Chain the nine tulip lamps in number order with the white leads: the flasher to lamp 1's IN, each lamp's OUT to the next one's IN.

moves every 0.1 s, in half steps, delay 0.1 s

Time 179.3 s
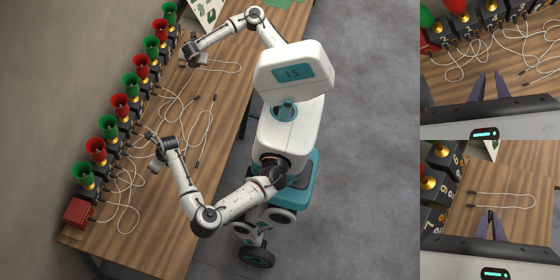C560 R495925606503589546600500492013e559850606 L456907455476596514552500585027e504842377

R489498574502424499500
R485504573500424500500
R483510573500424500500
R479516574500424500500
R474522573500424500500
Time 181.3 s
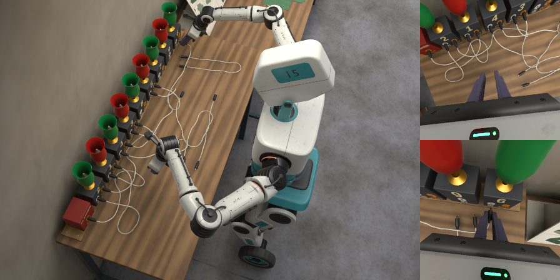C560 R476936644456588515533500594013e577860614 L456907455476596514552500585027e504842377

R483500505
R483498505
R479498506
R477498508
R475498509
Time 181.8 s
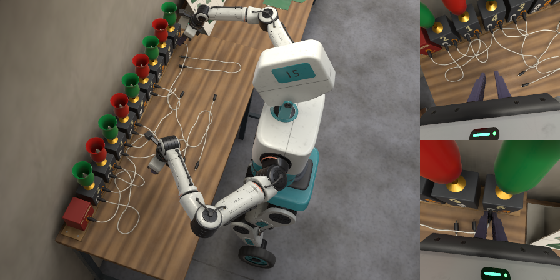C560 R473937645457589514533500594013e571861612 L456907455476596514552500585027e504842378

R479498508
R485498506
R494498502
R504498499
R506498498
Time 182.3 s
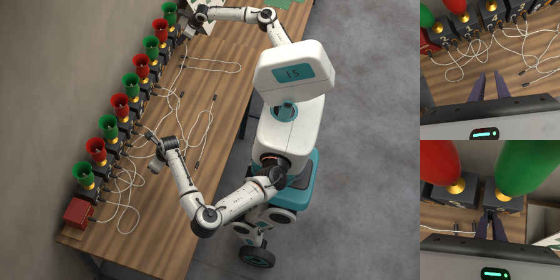C560 R472937646457589515533500594013e571861612 L456907455476596514552500585027e504842377

R505498496
hold
hold
R505498496499500498514
hold
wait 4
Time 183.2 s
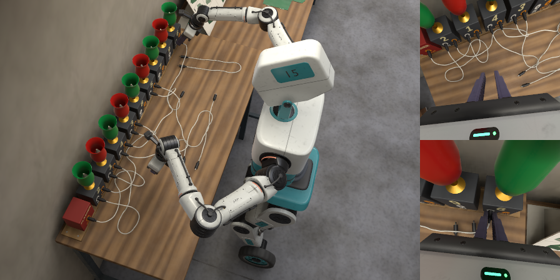C560 R472937646456588516533500594013e573861613 L456908455476596514552500585027e504842377

hold
hold
hold
hold
R507492496
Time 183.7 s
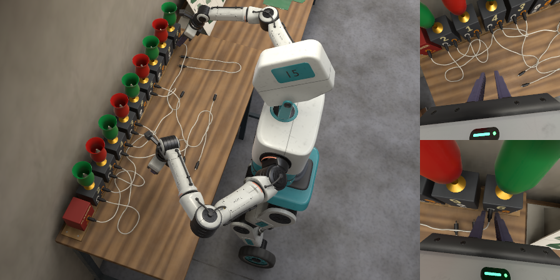C560 R473936645456589515533500594027e573861613 L456907455476596514552500585027e504842378

R522480490
R540472479500498500500
R556470464500494500500
R566482453500486500500e580492513
R566498445500478500500
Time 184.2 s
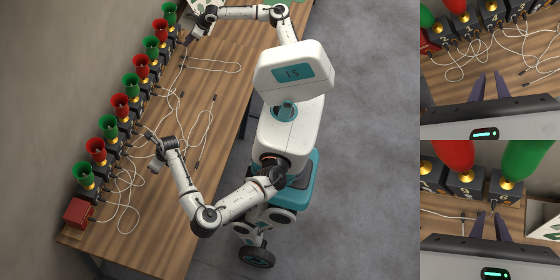C560 R483930639455588514530500595027e584859616 L456907455476596514552500585027e504842377

R546514450498476501500
R516526469498480501500
R498526484499486498500
R496516493499494498500
R498504499
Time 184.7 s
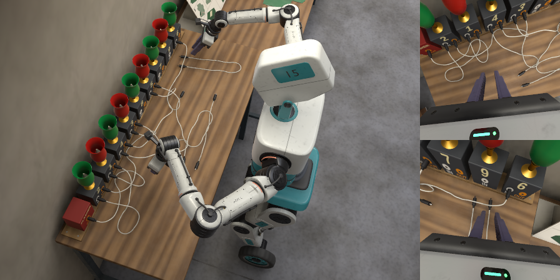C560 R491935630454588506513500599027e595860617 L456908455476596514552500585027e504842377

hold
hold
hold
R488528501
R474554505500498500500
R466552505
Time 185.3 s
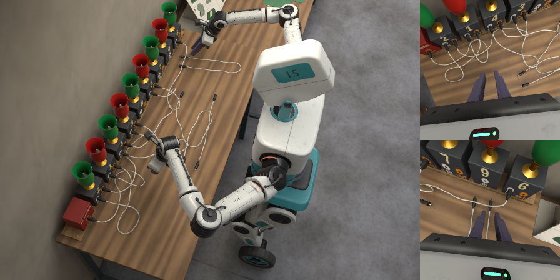C560 R490937630454588506513500599027e593861617 L456907455476596514552500585027e504842377

R462534504
R464520504
R470514504
R480508503
R488504501
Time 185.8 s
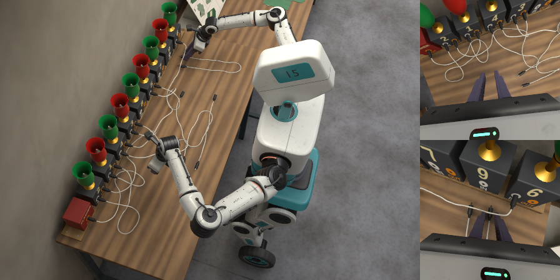C560 R480947631454589506512500599026e581863615 L456907455476596514552500585027e504842377

hold
hold
R500500500500500500474
hold
hold
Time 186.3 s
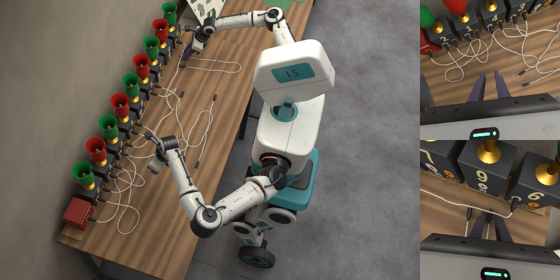C560 R479947631454588506512500599026e580864615 L456907455476596514552500585027e504842377

hold
hold
hold
R504500499
R520498497e521492502
R540494495e541490507
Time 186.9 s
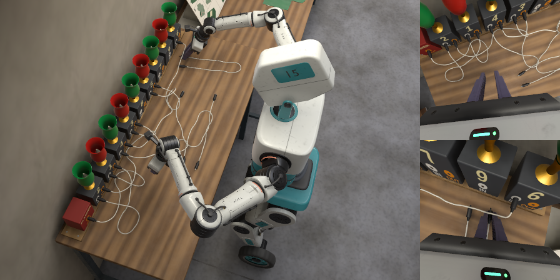C560 R479947631454588506512500599012e580864615 L456907455476596514552500585027e504842377

R553488496e558496509
R555482495e560496506
R533464499500502500500e542490503
R509450510500506500500
R498442538499514498500
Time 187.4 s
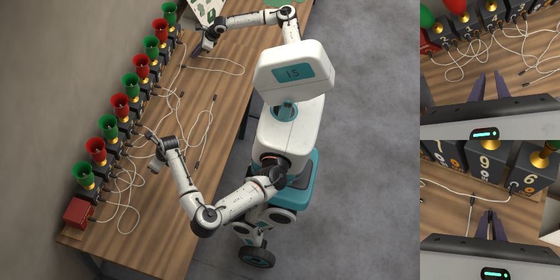C560 R491942630453588506513500599012e594861617 L456907455476596514552500585027e504842377

R492442569500524500500
R483470588500526500500
R473502590500522500500
R465520570500512500500
R465524545
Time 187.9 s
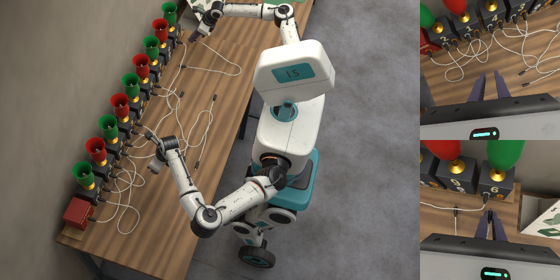C560 R487932649456589514531501595012e587860616 L456907455476596514552500585027e504842377

R477516521502502501500
R489506507
hold
hold
hold
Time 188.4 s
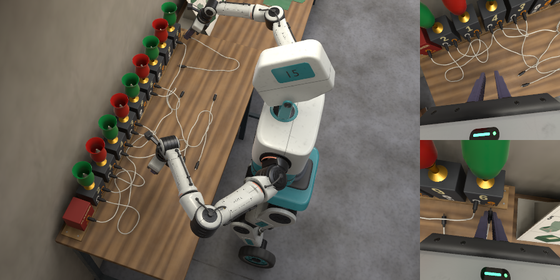C560 R482936655456588516533500594012e580861615 L456907455476596514552500585027e504842377

hold
R500500500
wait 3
R490502503
R481504507500498500500
R479504506
R481502505
R483498507
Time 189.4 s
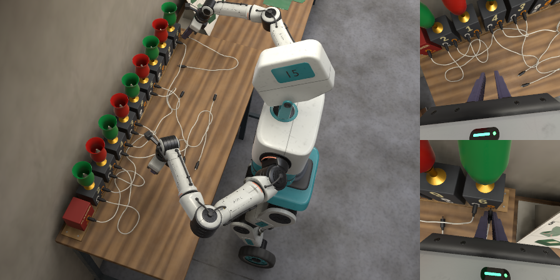C560 R479937656456588515533500595012e575862614 L456907455476596514552500585027e504842377

R481498507
R475498509
R474498509
R474498509e479498491
R483498507
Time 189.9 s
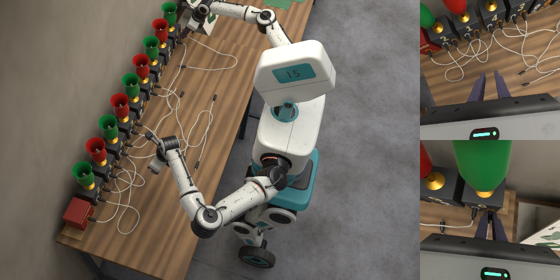C560 R476937657458590514532501595012e569863611 L457907455476596514552500585027e504842378

R493498504
R504500499
R504500499
hold
hold
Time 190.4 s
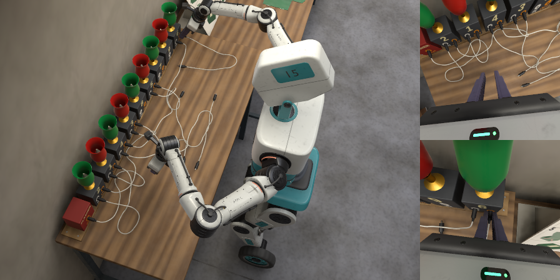C560 R476937657455588515533500594012e572862613 L456907455476596514552500585027e504842377

R504498499499500498514
hold
hold
R504500499
hold
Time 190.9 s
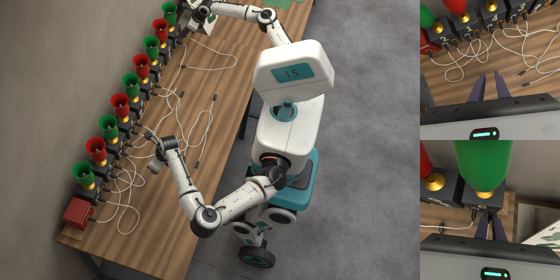C560 R476937657456588515533500594020e572862613 L456907455476596514552500585027e504842377

hold
R507490496
R522474488
R536462472
R545458450
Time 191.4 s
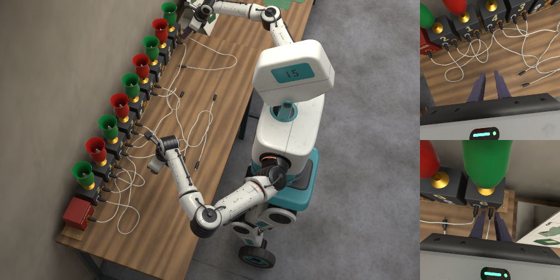C560 R480933654456588515533500594026e576861614 L456907455476596514552500585027e504842378

R546462432500496500500
R542474420500492500500
R536488411500488500500e553496504
R530500407498486499500
R518514406498484499500
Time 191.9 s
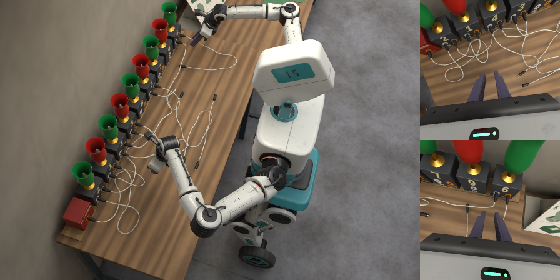C560 R492926631454588512525499597026e597858617 L456907455476596514552500585027e504842378

R506530407499480498500
R490538426500482500500
R476540459498488501500
R476532482
R488514495
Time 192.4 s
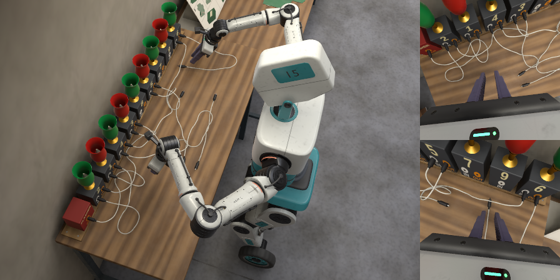C560 R489935615454588506513500599026e593859617 L456907455476596514552500585027e504842377

R496502499500498500500
hold
hold
hold
R490528503
R477554506e466502497
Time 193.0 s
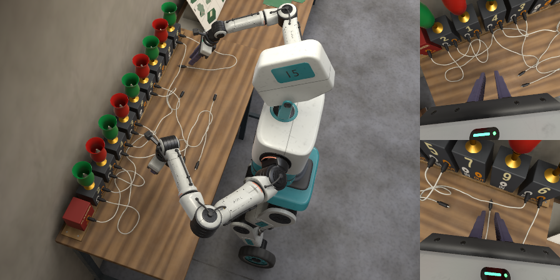C560 R488935615454588506512500599026e593859617 L456907455476596514552500585027e504842377

R469552507
R464534504
R464522504
R468514505
R480508503
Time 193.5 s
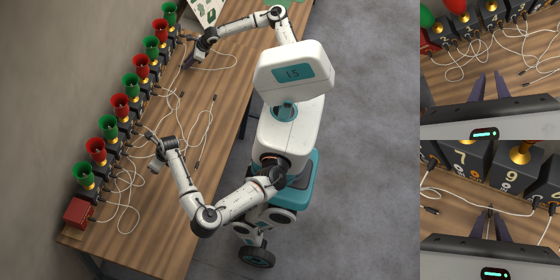C560 R480946616454588506512500599026e581861615 L456907455476596514552500585027e504842377

R490504501
hold
hold
R500500500500500500474
hold
hold
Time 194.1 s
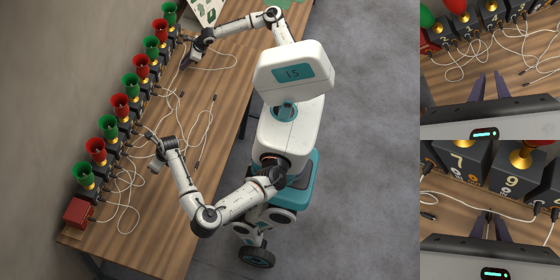C560 R477947616454588506512500599026e578861615 L456907455476596514552500585027e504842377

hold
hold
hold
R504500499
R518496497
R534494497
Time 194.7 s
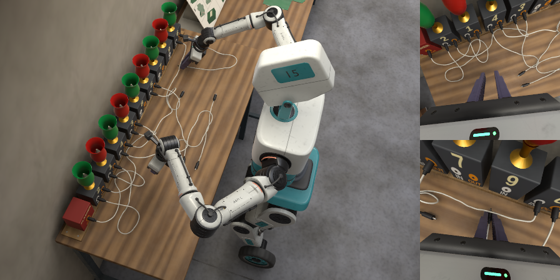C560 R477947616454588506512500599013e578861615 L456907455476596514552500585027e504842377

R545488496
R544482494
R526468495
R505454495
R488440480e498480499
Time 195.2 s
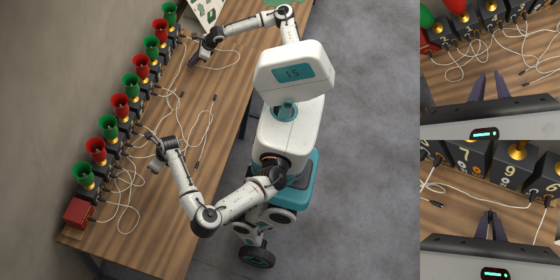C560 R487940615453588506512500599013e590860617 L456907455476596514552500585027e504842377

R478434465e482476497
R465446447e465474493
R455468435500502500500e449476489
R449490433500510500500e436482484
R445508436498518501500e423484477
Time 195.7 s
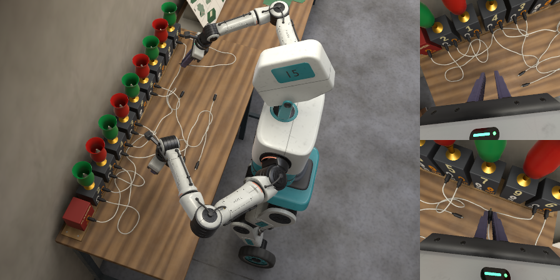C560 R478928602454588507514500599013e583854615 L456908455476596514552500585027e504842377

R440522446499522502500e413492470
R435530458501524502500
R442530478500518500500
R457524495501510502500
R476514502
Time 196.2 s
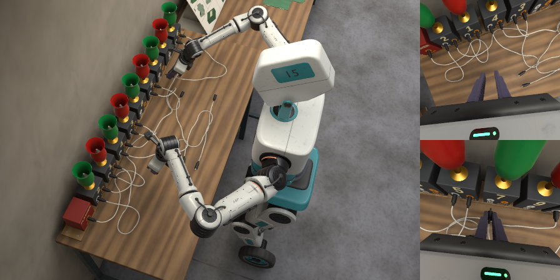C560 R461935591456588515533500594013e558854606 L456908455476596514552500585027e504842378

R490506503
R498500501500500500500
hold
hold
hold
R492502502
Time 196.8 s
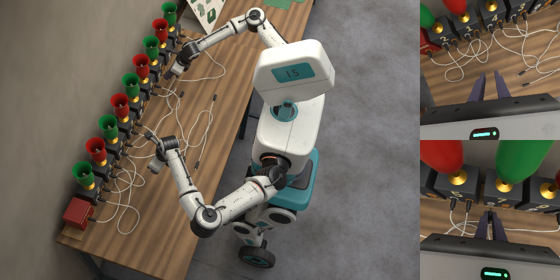C560 R460936591455588516533500594013e557855605 L456907455476596514552500585027e504842377

R483504505499502498500
R480504503
R483500505
R483498507
R479496508
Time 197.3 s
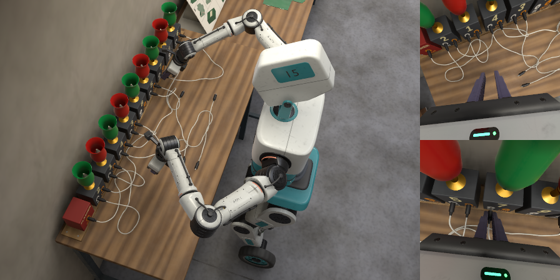C560 R456937592457589516534500594013e554856603 L456907455476596514552500585027e504842377

R477496508
R474498511
R474498511
R482498509
R495498504
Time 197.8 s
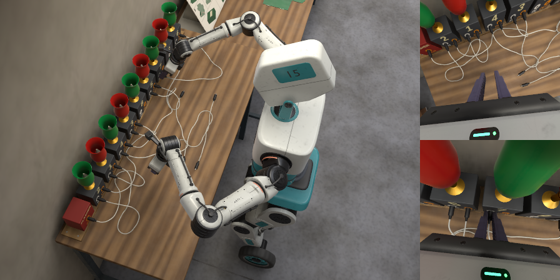C560 R454937593459590515534500594013e551856601 L457907455476596514552500585027e504842377

R504498501
R506498498
hold
hold
R506498498500500500514
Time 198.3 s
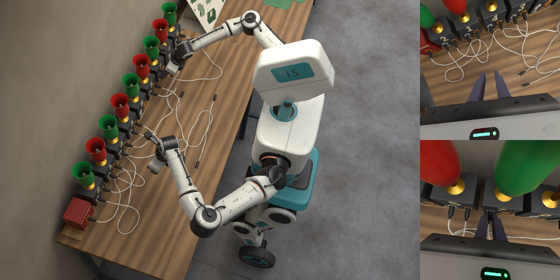C560 R454937593456588516534500594013e553856603 L456908455476596514552500585027e504842377

hold
hold
hold
hold
hold
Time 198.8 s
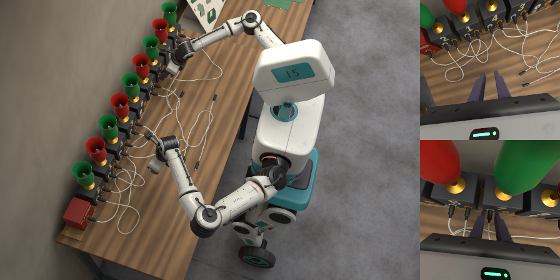C560 R455936593456588516534500594027e553856603 L456907455476596514552500585027e504842377

R508494498500506500500e499486498
R522478490500516500500
R534466480500534500500
R541470474500556500500
R541478468500568500500
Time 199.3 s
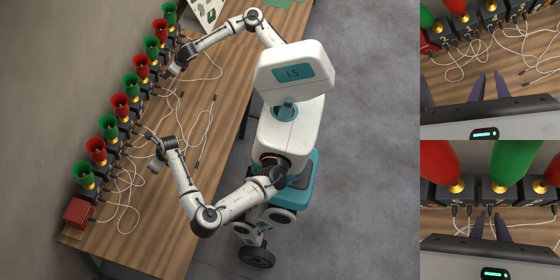C560 R461931589461588526557500582027e553851602 L456907455476596514552500585027e504842377

R537484469500570500500e456480460
R536492472499572498500e452482453
R534496472499572498500
R531500471500572500500
R529506471500572500500
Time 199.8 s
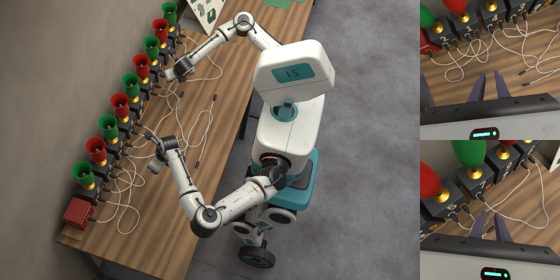C560 R470928581484589544594500534027e543848592 L456907455476596514552500585027e504842378

R528512474500570500500
R526516474500570500500e463518454
R521522480500562500500e468518459
R515524486500548500500
R510520491500532500500
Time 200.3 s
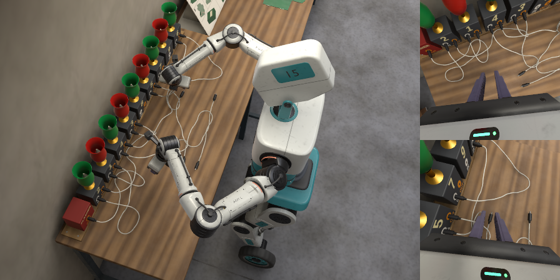C560 R477933574514588545596500471027e532852580 L456907455476596514552500585027e504842378

R503510497
R500504500
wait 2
R500500500
hold
R500500500
hold
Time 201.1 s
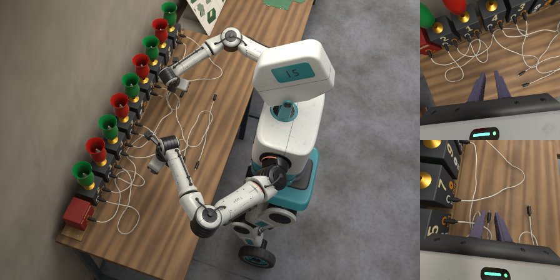C560 R478935574518588543592500462027e530855578 L456907455476596514552500585027e504842377

R500516500
R502544501500502500500
R502556501
R501548502502502499500
R500532500
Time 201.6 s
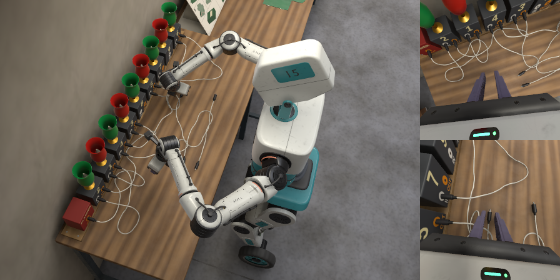C560 R479945574519588543592500460027e529861577 L456907455476596514552500585027e504842377

R499518498
R499508498498500501473
hold
hold
hold
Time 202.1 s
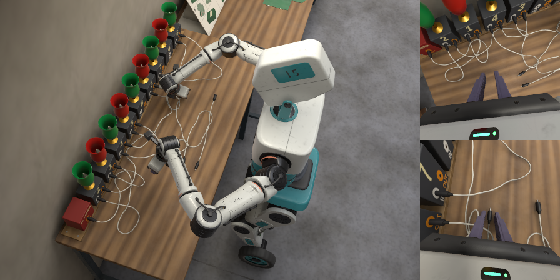C560 R478948574519588543592500460018e529863576 L456907455476596514552500585027e504842377

hold
hold
R499486502500496500500
R499462504500488500500
R497442513500470500500e520454528
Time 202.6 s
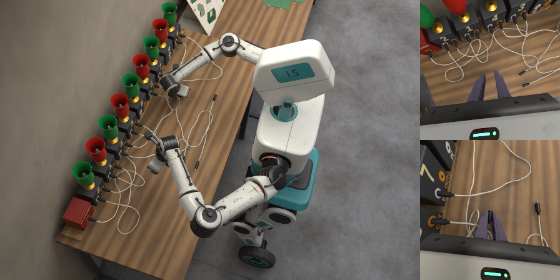C560 R478945574518588543593500462012e529862577 L456907455476596514552500585027e504842377

R495436526500448500500e535442544
R492446538500432500500e546448556
R491462542500426500500e556462561
R489478542499426498500e561478562
R485488544499426498500e564486559
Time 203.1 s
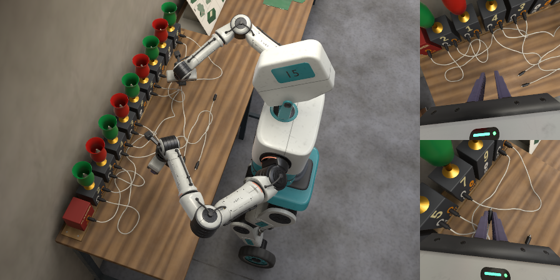C560 R476931583491588546598500519012e540849590 L456908455476596514552500585027e504842377

R484496546500426500500
R482502547500426500500
R477508546500426500500
R471516545500426500500
R464520541500434500500e537518523
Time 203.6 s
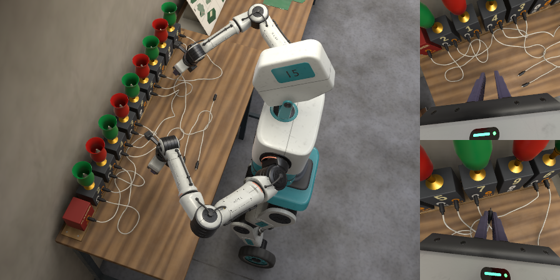C560 R471932595463589528561500579012e559850606 L456907455476596514552500585027e504842377

R461522533500452500500
R468518521502472501500
R484510509502488501500
R495502504
hold
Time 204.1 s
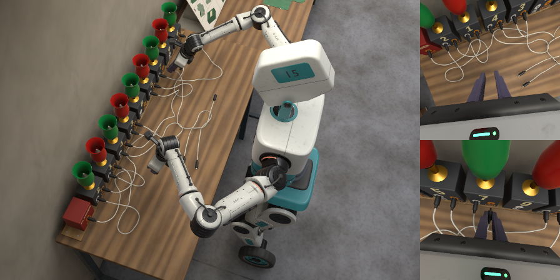C560 R463936602455588516533500594012e563854608 L456907455476596514552500585027e504842377

hold
hold
hold
hold
hold
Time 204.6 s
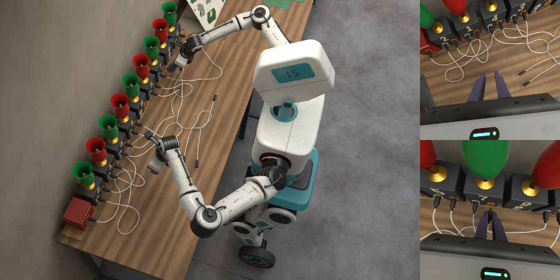C560 R463936602456588516533500594012e563854608 L456907455476596514552500585027e504842378

R492502500
R484504502
R483504505
R483500507
R483498505
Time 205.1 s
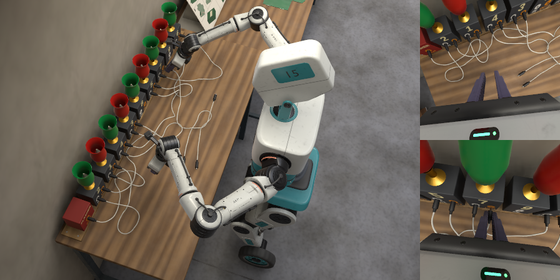C560 R460937603456588516533500594012e561855607 L456907455476596514552500585027e504842378

R481498507
R477498508
R474498509
R475498509
R481498507
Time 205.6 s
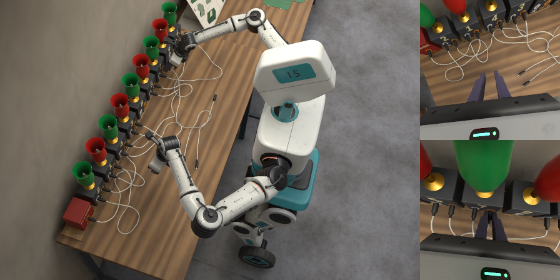C560 R458937604458589515534500594012e557856605 L457907455476596514552500585027e504842378

R495498504
R504498499
R506498498
hold
hold
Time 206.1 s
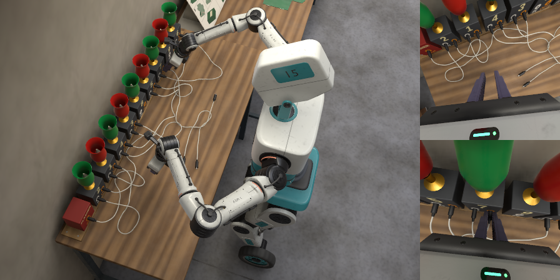C560 R458937604455588516533500594012e559856606 L456908455476596514552500585027e504842377

R503498497500500500514
hold
R506498498
hold
R510492497500502500500e507488502
R523478492500504500500e519480507
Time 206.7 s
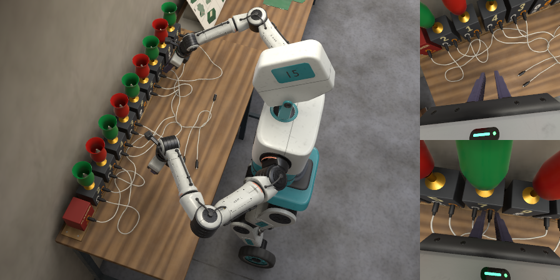C560 R459936603455588516534500594026e560855607 L456907455476596514552500585027e504842378

R541464483500514500500e525474510
R559458472499530498500
R571460464499542498500
R578468458499550498500
R579476456500554500500e498474492
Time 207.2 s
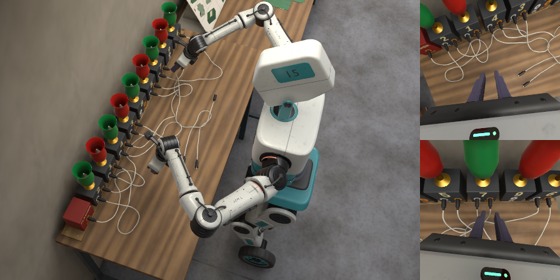C560 R471927597460588525552500585026e565849609 L456907455476596514552500585027e504842377

R580486453500558500500e484476486
R584494452499562498500e472480481
R583498448499564498500e462484475
R583506448499566498500e457488472
R583514448499566498500e457494472
